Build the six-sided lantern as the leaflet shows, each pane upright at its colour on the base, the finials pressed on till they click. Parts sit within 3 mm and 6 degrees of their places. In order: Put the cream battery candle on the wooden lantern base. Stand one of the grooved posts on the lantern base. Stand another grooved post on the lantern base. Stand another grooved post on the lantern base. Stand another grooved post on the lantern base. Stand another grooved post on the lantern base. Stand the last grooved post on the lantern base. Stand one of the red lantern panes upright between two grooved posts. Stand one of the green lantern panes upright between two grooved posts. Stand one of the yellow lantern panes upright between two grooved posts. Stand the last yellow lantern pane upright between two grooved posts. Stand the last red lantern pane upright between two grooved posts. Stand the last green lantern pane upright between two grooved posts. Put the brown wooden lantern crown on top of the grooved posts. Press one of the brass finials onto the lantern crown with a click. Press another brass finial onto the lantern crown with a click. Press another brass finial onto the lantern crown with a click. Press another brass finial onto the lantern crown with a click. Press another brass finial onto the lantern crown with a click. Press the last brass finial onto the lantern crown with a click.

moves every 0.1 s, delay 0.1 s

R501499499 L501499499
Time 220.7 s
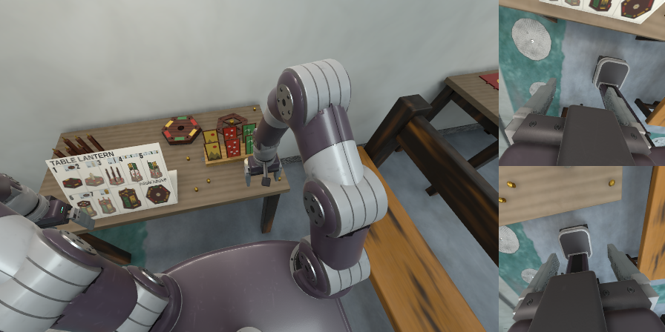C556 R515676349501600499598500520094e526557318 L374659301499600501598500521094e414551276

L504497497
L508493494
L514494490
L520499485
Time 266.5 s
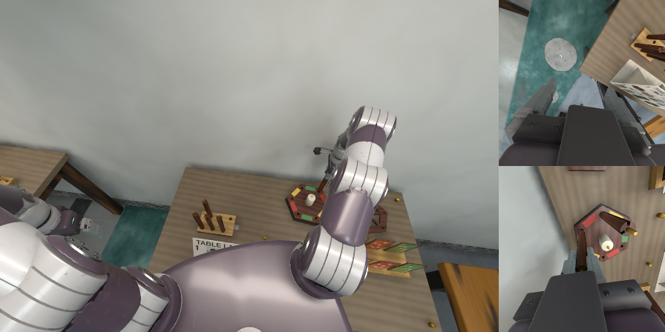C556 R592714377500600500478500403021e576598342 L382662295500600500598500521094e417549273

hold
hold
hold
hold
R500499499
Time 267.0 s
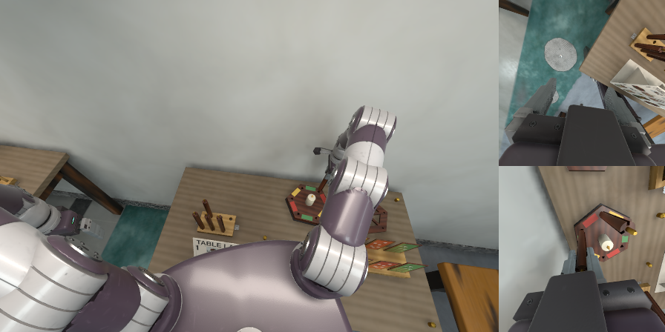C556 R592714377500600500478500403021e576598342 L382662295500600500598500521094e417549273

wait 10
R499499499
hold
hold
hold
hold
hold
hold
R501503498
R501506498
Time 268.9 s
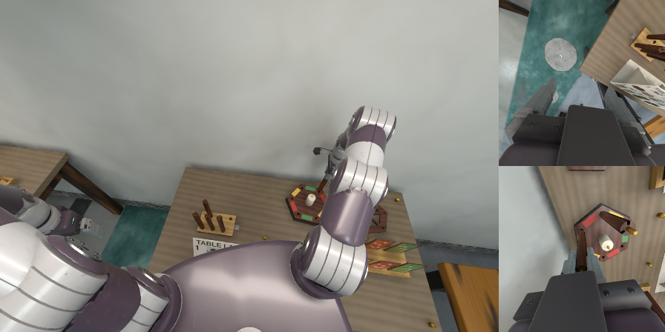C556 R592714377500600500478500403021e576598342 L382662295500600500598500521094e418549273

R501508498
R500506499
R500504499
hold
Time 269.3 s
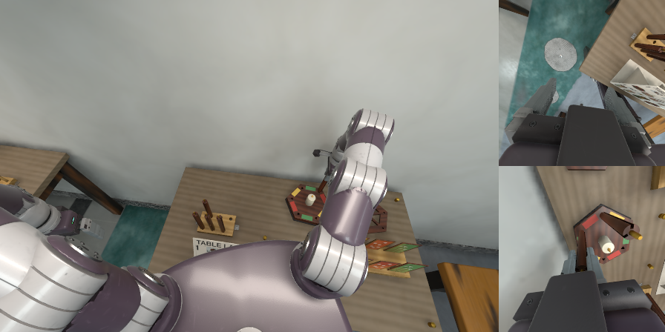C556 R593717377500600500478500403021e576601342 L382662295500600500598500521094e417549273

hold
hold
R500505499
R500511499
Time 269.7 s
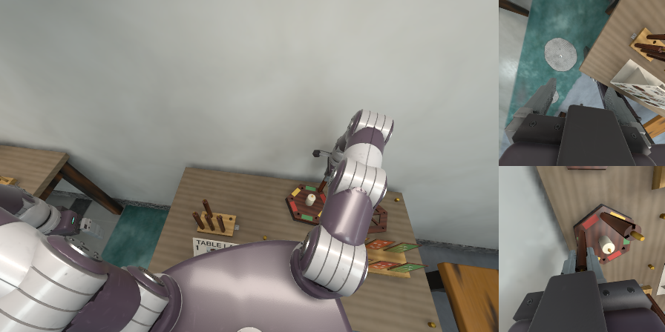C556 R593718377500600500478500403021e576602342 L382662295500600500598500521094e418549273

R500509499
R500503499
hold
hold
R500499499500501500513
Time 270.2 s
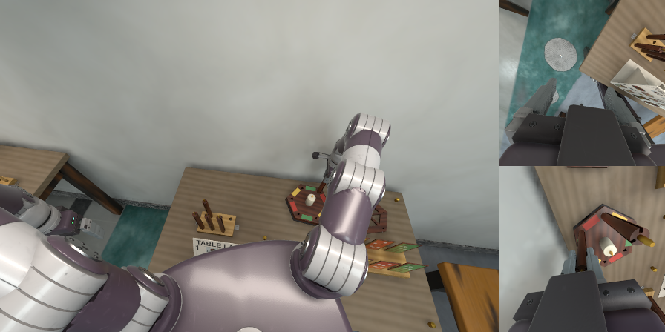C556 R593721377500600500478500403021e576605343 L382662295500600500598500521094e417549273

hold
hold
hold
hold
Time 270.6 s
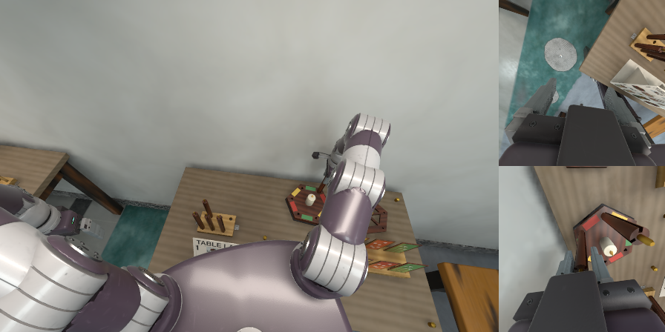C556 R593721377500600500477500403034e576605343 L382662295500600500598500521094e418549273

hold
hold
hold
hold
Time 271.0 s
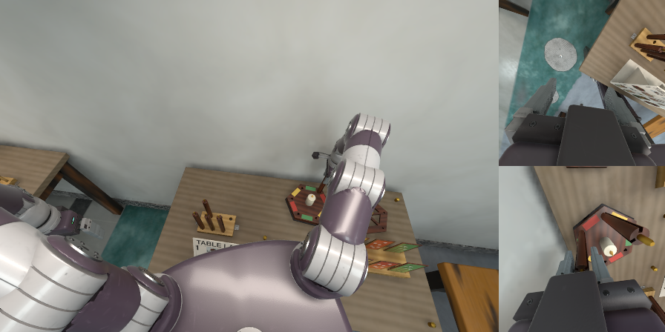C556 R593721377500600500477500403034e576605343 L382662295500600500598500521094e418549273

R499485499500500500504
R499472499
R496466498501499500500
R490468496500497500500
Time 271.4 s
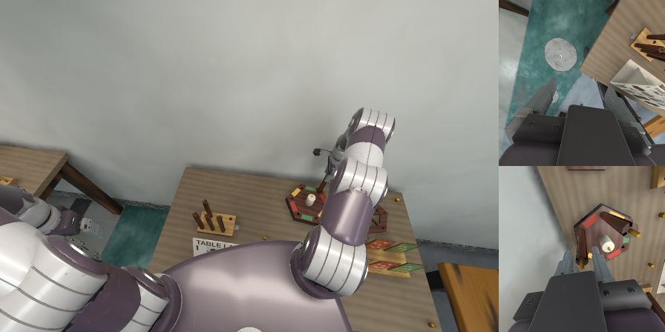C556 R592714377500600500477500403038e576600342 L382662295500600500598500521094e417549273

R472474492500491500500
R453480488499485500500
R441486486499482500500
R437490485499481500500
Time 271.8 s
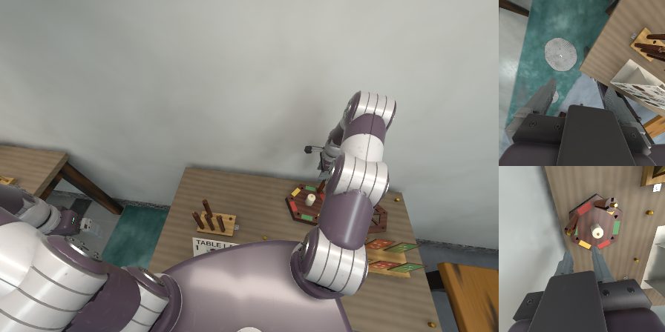C556 R578704374501600500492500400038e568587341 L382662295500600500598500521094e417549273

R436493484500480501500
R436494484500480501500
R436495484499480501500
R436495484499480501500
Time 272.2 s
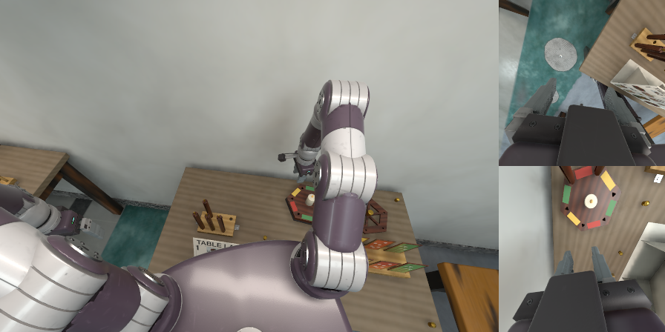C556 R552701368501600501521500402038e552579341 L382662295500600500598500521094e418549273

R436495484500480501500
R436495484500480501500
R435495483499480501500
R435495483499480501500
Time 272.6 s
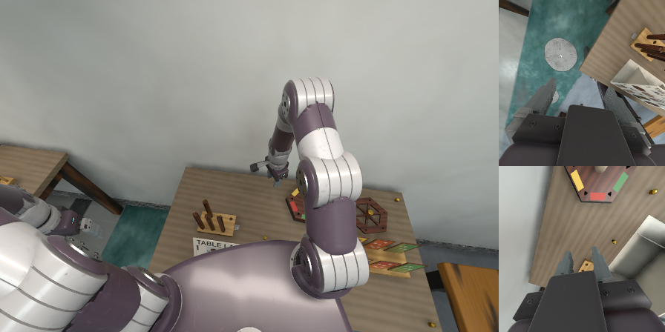C556 R525699362501600501548500412038e532576338 L382662295500600500598500521094e418549273

R436495484500480501500
R436495484500480501500
R436495484499480501500
R436496484499480501500
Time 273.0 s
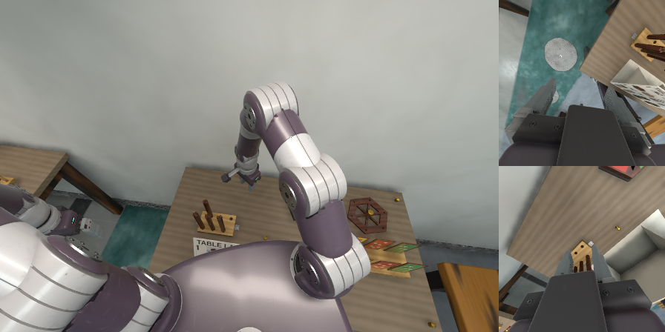C556 R499697356501600501571499430038e513575332 L382662295500600500598500521094e418549273

R436497484500480502500
R436500484500480502500
R438507484500481501500
R443513485500482501500
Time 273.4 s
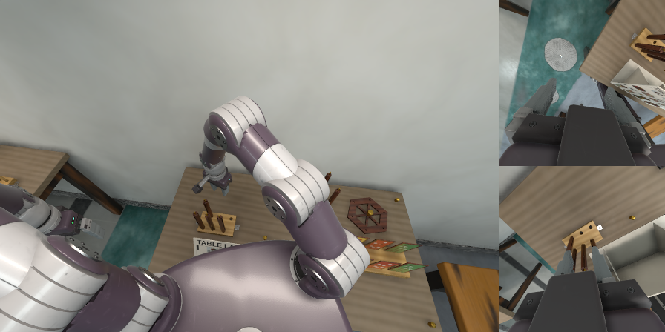C556 R472697350501600501588499453038e498578324 L382662295500600500598500521094e418549273

R459519489499487501500
R478521494499493502500
R492514498500497502500
R498505499
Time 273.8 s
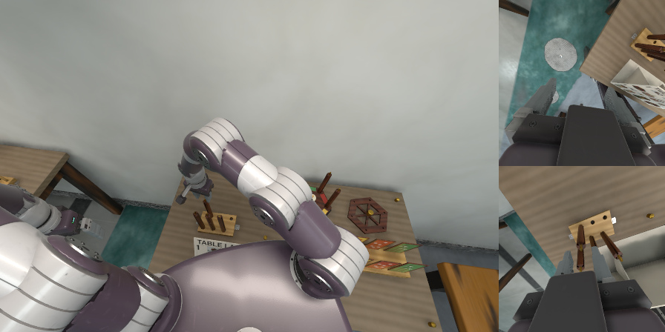C556 R458705346501600500595499468038e488589321 L382662295500600500598500521094e419549273

hold
hold
hold
hold
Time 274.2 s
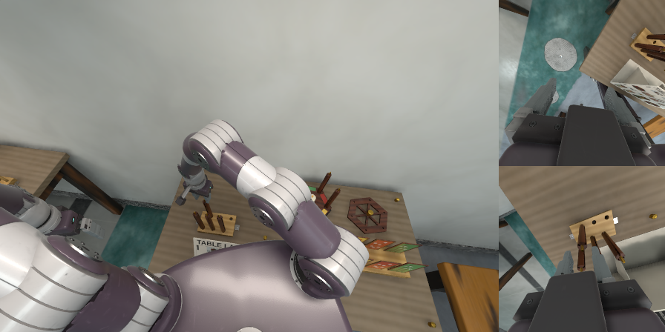C556 R457706346500600500595500468038e486590321 L382662295500600500598500521094e418549273

hold
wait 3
R502499499
hold
R502499499
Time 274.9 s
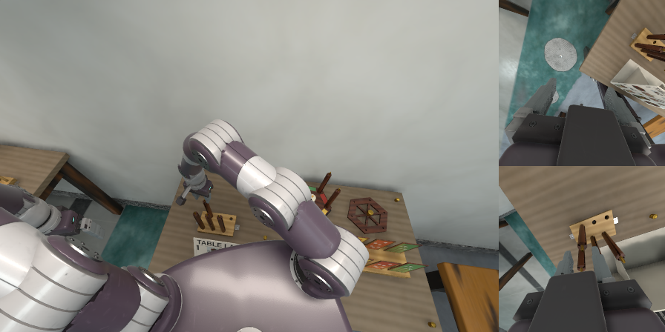C556 R457706346500600500595500468038e487590321 L382662295500600500598500521094e419549273

hold
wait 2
R502511500500498500500
R503523501500497500500
R503530501
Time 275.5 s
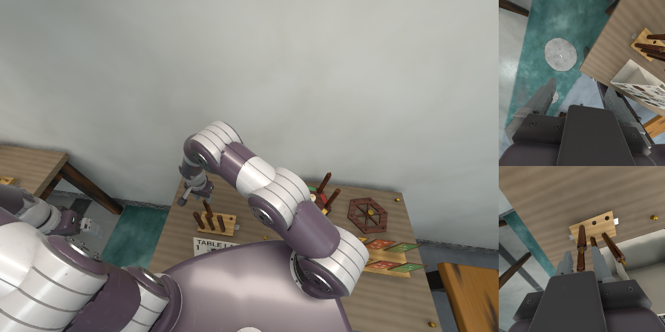C556 R457709346500600500595500470038e486591321 L382662295500600500598500521094e418549273

R501532501501499500500
R501529500
R501523499
R501513499
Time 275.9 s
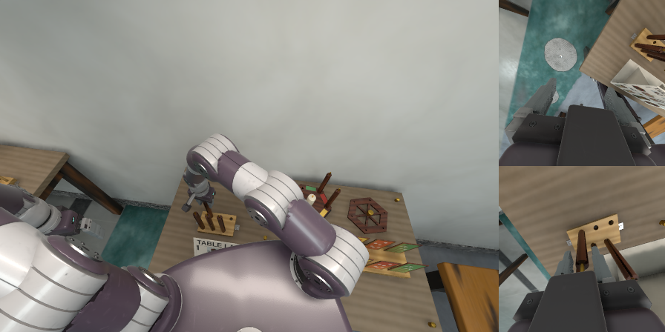C556 R458722347501600500596499471038e485603323 L382662295500600500598500521094e419549273

hold
hold
R502499499
R502499499500500500462
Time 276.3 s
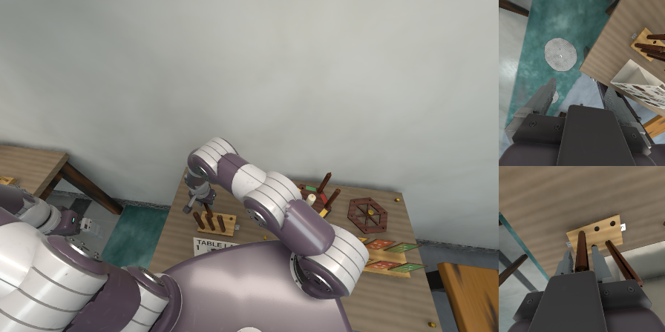C556 R458724347500600501596500471038e484606323 L382662295500600500598500521094e419549273

hold
hold
hold
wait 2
R501489499
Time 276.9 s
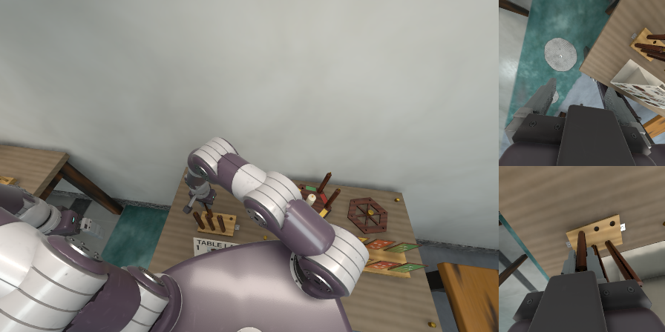C556 R458724347501600500596500471021e484606323 L382662295500600500598500521094e419549273

R502479499
R506479499500499500500
R514484499500498500500
R532489499500496500500
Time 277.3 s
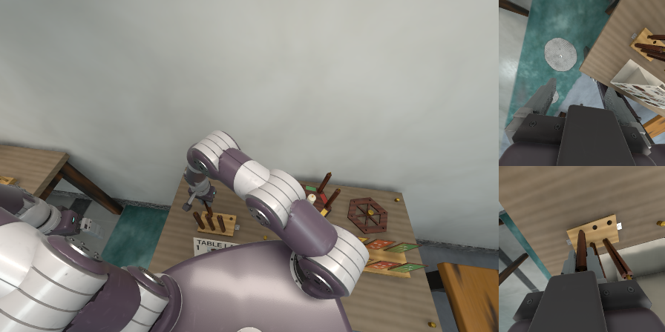C556 R459717346500600501596500472021e485600323 L382662295500600500598500521094e419549273

R549492499500494500500
R560495498499493500500
R565495497500492499500e528483519 Le499501500
R567496497500492499500
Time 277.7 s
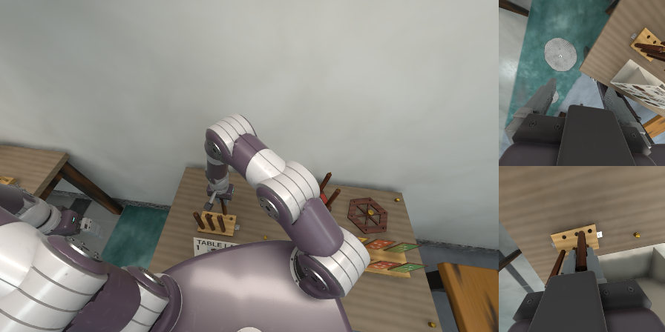C556 R480714346499600500598501481021e494592327 L382662295500600500598500520094e419549273

R566497497500492499500
R565498498500492498500
R564497498500492499500e546495510 Le500499500
R565497498500492499500e553497501 Le500499500
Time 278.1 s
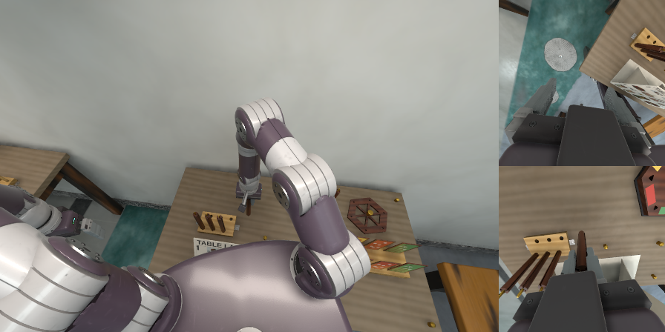C556 R506714345500600501600500493021e509587335 L382663295500600500598500521094e418550273

R566496499500492499500
R567496499500492499500
R567496499500492498500
R567496500499492498500
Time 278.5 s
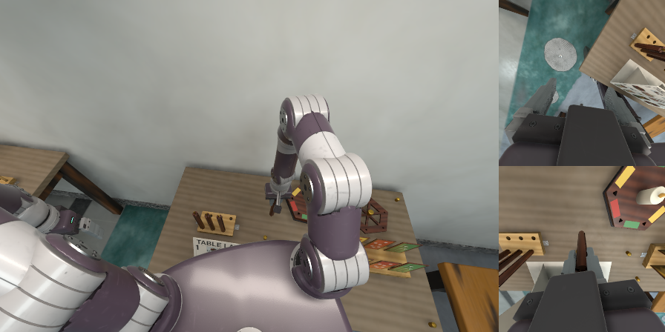C556 R533711343499600501600501505021e532584336 L382661295500600500598500521094e418549273

R567495500499492498500
R567496500500492498500
R568497499500492498500
R566499499500492498500
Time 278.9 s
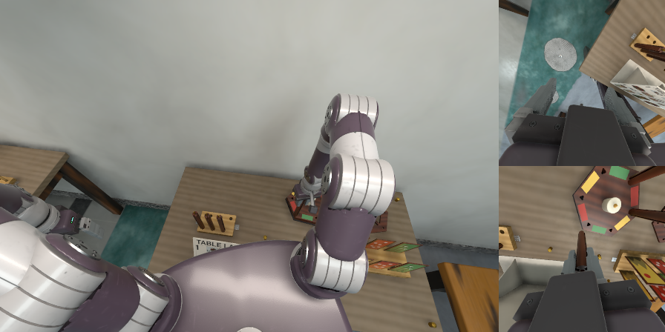C556 R560710342499600500599501517021e556583334 L382661295500600500598500521094e418549273

R562502499500492499500
R547506500500494499500
R529510500
R513506502500499498500
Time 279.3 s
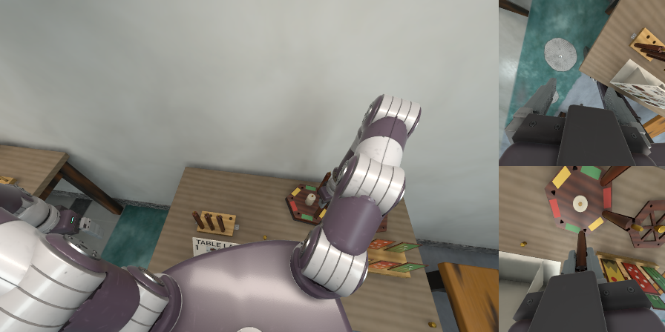C556 R581713341499600500596501527021e576585334 L382661295500600500598500521094e417549273

R504501501
hold
hold
hold
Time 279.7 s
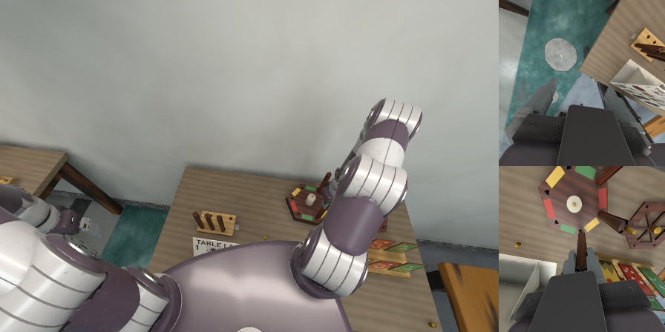C556 R583714342500600500596500527021e579587334 L382661295500600500598500521094e418549273

hold
R500500499
R499500499
hold
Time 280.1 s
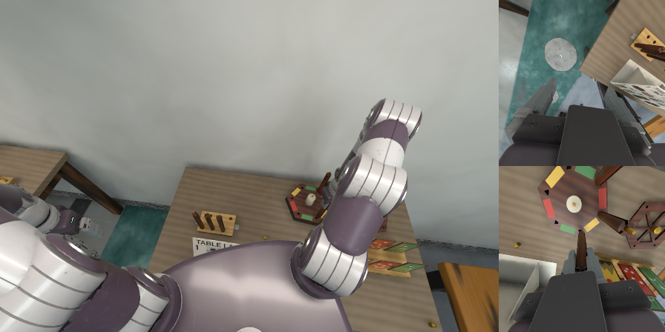C556 R583714342500600500596500527021e578587334 L382661295500600500598500521094e417549273

hold
R500499499
hold
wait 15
R498499499500499500500
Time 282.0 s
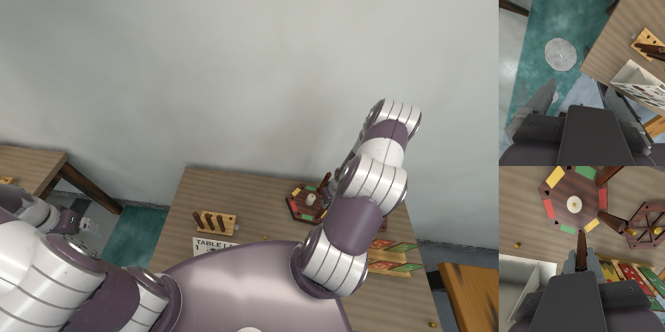C556 R583714342500600500596500527021e578587334 L382661295500600500598500521094e417549273

R496500499500498500500
R497503499
R498505499
R500506499
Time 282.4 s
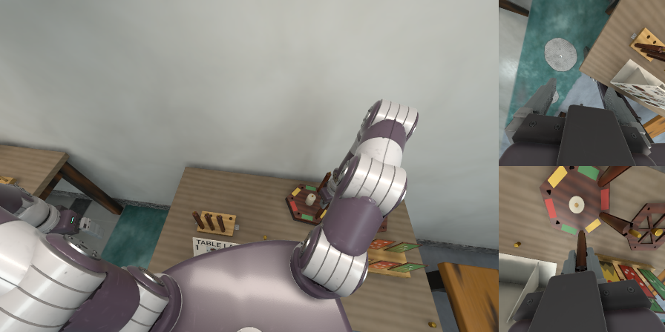C556 R582715342500600500596500529021e577588334 L382661295500600500598500521094e418549273

R500506499
hold
R500501499
hold
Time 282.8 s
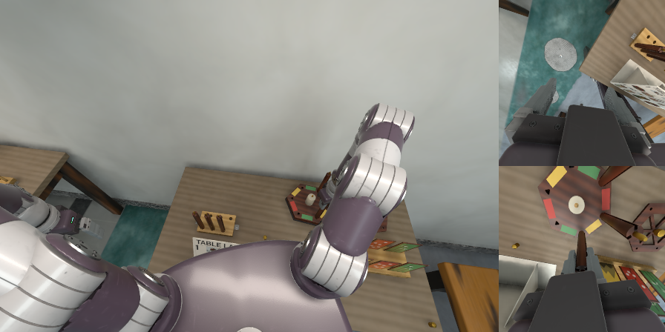C556 R582717342500600500596500529021e577590334 L382661295500600500598500521094e417549273

hold
R500506499
R500512499
R500509499
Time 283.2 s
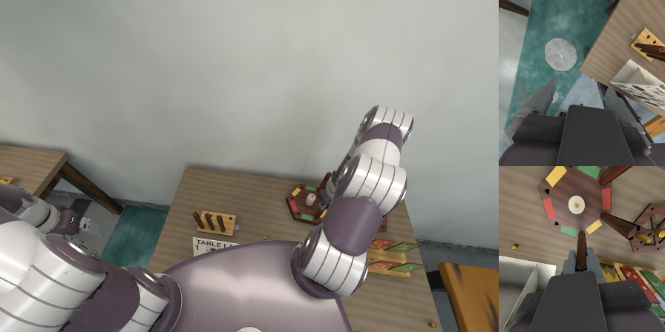C556 R582719342500600500596500529021e577591334 L382661295500600500598500521094e418549273

hold
hold
R500501499501500500513
hold
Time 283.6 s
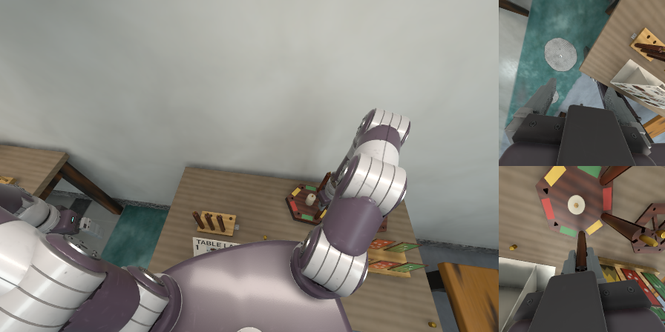C556 R582721342501600500596500529022e577594334 L382661295500600500598500521094e418549273

hold
hold
hold
hold
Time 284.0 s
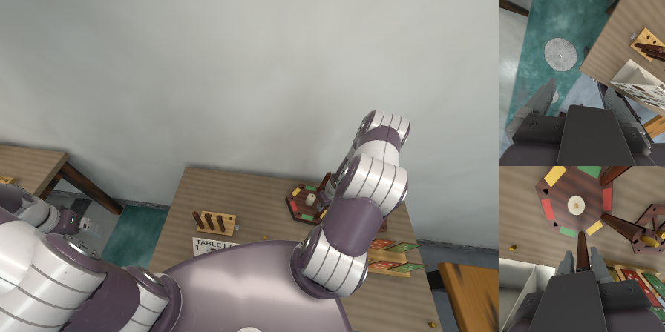C556 R582721342500600501596499529034e577594333 L382661295500600500598500521094e417549273

R500485499500500500504
R500472499
R498468498
R496469497500499501500
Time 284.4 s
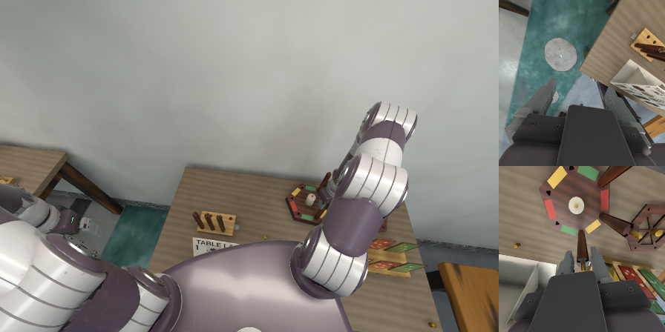C556 R582714342501600501596499529034e577588333 L382661295500600500598500521094e417549273

R495470497
R487472495499497500500
R474474492499495500500
R463475489500492500500
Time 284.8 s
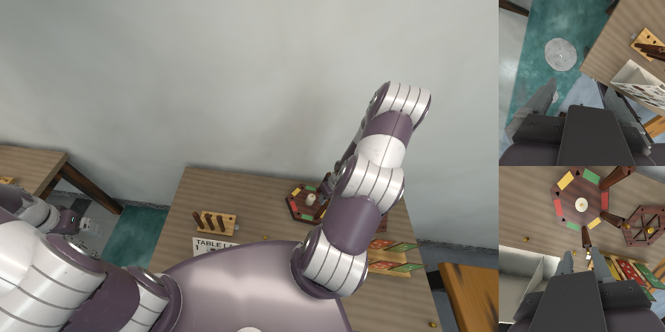C556 R578701341501600500595499532038e574576333 L382661295500600500598500521094e417549273

R451481486500490500500
R441488483500488501500
R436495482500487501500
R435500482500487501500
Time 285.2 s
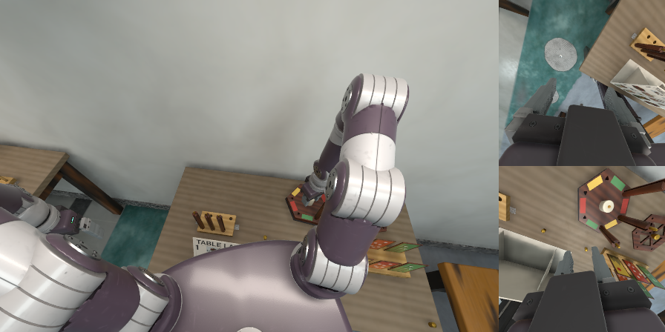C556 R557694337501600501589499546038e558568327 L382661295500600500598500521094e418549273

R436503482499487501500
R437505482499487502500
R436507482499487502500
R436508483500487502500
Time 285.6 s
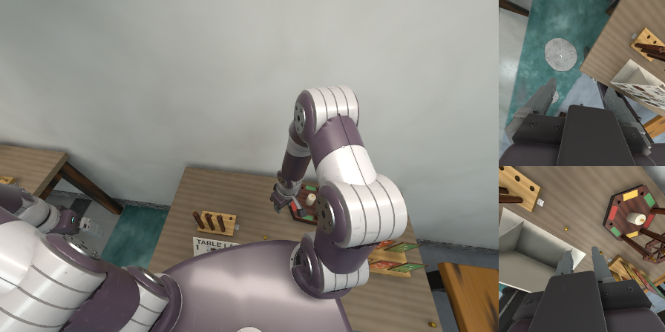C556 R531695331502600500579498561038e535568320 L382661295500600500598500521094e418549273

R436508484500486502500
R437507485500486502500
R438507487499487502500
R441507490499488502500
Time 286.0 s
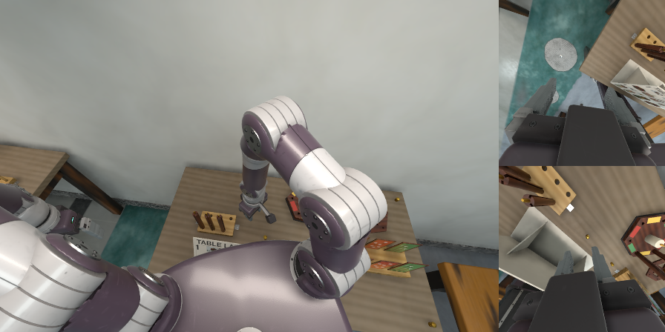C556 R504698326502600501566498575038e513571315 L382661295500600500598500521094e418549273

R451507495499490502500
R464506500500492502500
R475505503500494502500
R478504503500495501500
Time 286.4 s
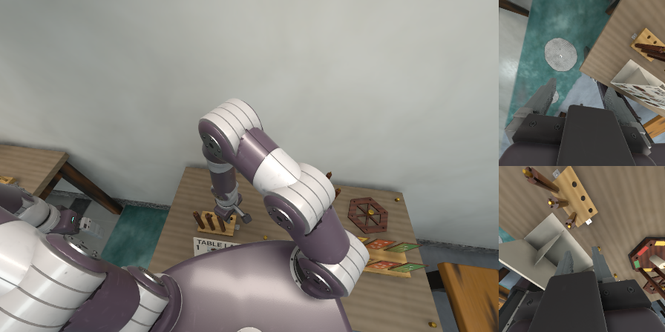C556 R485700325501600501555499583038e496574316 L382661295500600500598500521094e419549273

R478505503499495501500
R479509505500496501500
R482512507500497501500
R490508504500498501500
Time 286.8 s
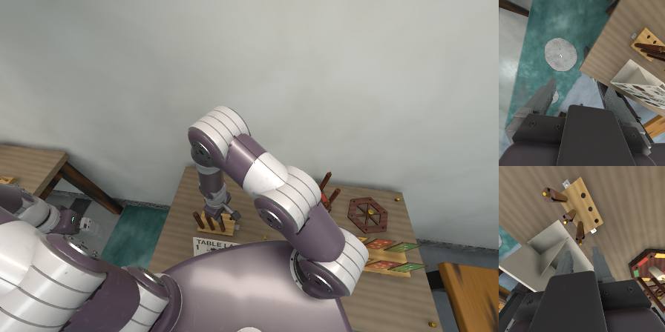C556 R476704328501600500550499587038e490578316 L382661295500600500598500521094e418549273

hold
hold
R502499499
hold
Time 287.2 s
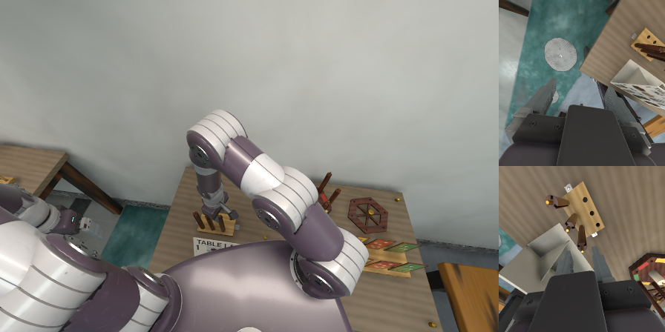C556 R474705328500600500549500587038e489580317 L382661295500600500598500521094e418549273

hold
hold
hold
hold
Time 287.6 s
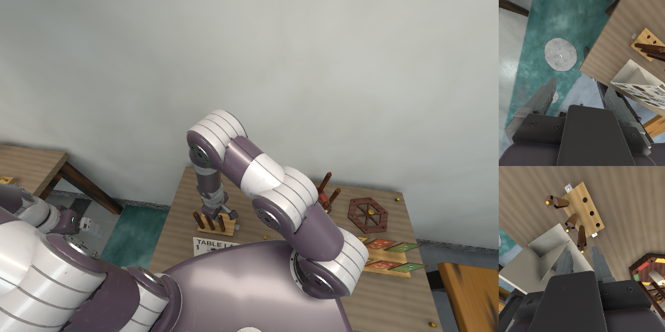C556 R474705329500600500549500587038e489580317 L382661295500600500598500521094e418549273

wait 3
R502499500
hold
hold
R502501499
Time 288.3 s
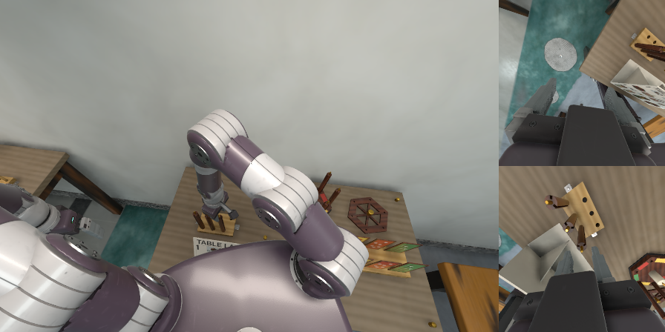C556 R474705329500600500549500587038e489580317 L382661295500600500598500521094e418549273

R501511499
R500521500500499500500
R500528500
R500530500
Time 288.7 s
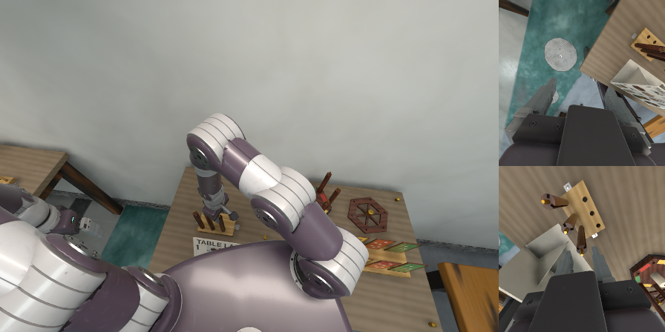C556 R474710329500600500548500588038e487584318 L382661295500600500598500521094e418549273

R501528500
R502522499
R502512499
hold
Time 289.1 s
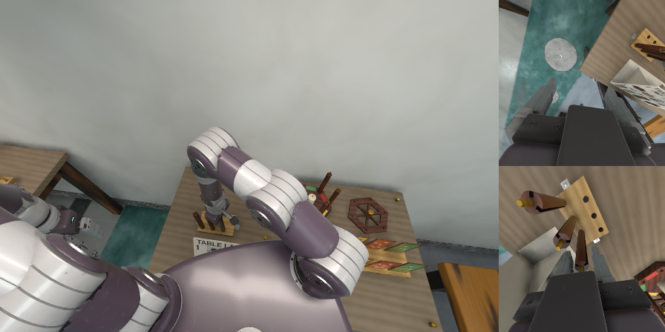C556 R474722329500600500548500588038e485596320 L382661295500600500598500521094e419549273

hold
hold
R501499499500500500462
hold
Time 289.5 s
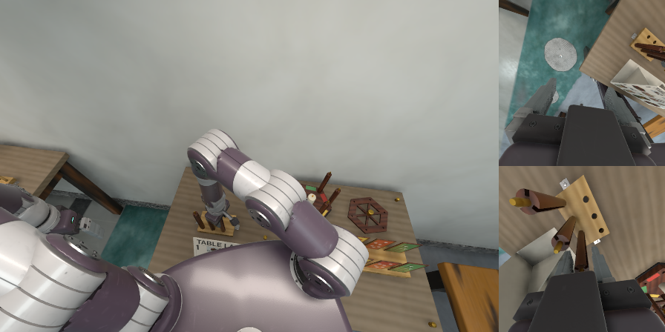C556 R474723329500600500548500588033e484597321 L382661295500600500598500521094e418549273

hold
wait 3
R501490500
R502481500
R505479501500501500500
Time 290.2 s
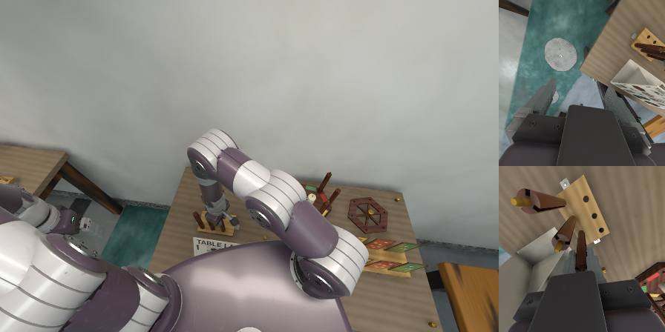C556 R474722329500600500548500588021e485595320 L382661295500600500598500521094e418549273

R510483503500503500500
R525488511500507500500
R540491518500510500500
R551494523500513500500
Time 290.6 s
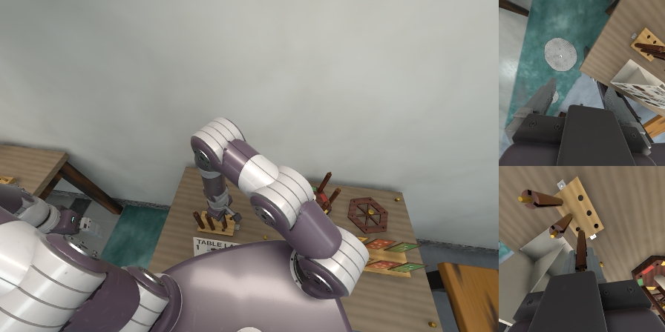C556 R479714331500600500552500585021e489588322 L382661295500600500598500521094e419549273

R556495525500515500500
R557496526500515500500
R557496526500515500500
R557496526500516500500
